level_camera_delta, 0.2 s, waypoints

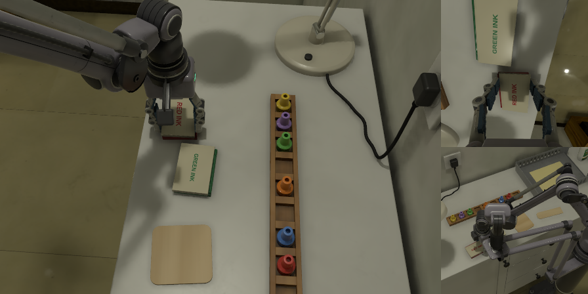R -66 643 474, 4 100 0, -100 4 2, 60. Camera 669, 1 84 55, 100 -2 0

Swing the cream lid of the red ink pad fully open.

R495508500500500511494
